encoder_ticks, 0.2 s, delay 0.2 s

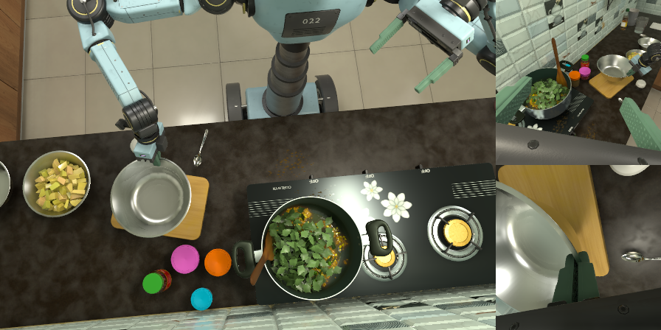R joints 57 93 -68 118 -106 62 136, 389 -469 158, 37 -3 -93, -89 26 -36, 3. L joints 94 39 -27 120 -87 88 18, 355 103 598, 54 -73 -42, -84 -49 -22, 110. Torso joints 323. Camera 667 -205 1276, -21 1 -98, 9 100 -1
2700,3103,1277,3390,840,2752,3590,3,3117,2492,1735,3416,1057,3048,2248,110,323

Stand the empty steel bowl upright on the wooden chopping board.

2647,3092,1233,3361,785,2662,3606,0,3117,2492,1736,3416,1058,3048,2248,110,323
